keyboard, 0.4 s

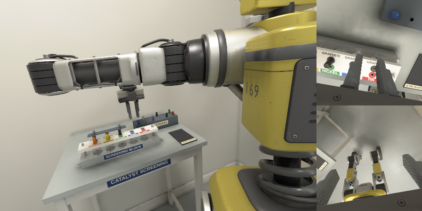R 434 -23 638, 0 100 0, 99 0 -17, 110. L -136 208 617, 0 100 0, 93 0 38, 24. Base. Camera 346, -3 27 96, 99 11 0

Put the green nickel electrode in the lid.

L> d59 f5 w72
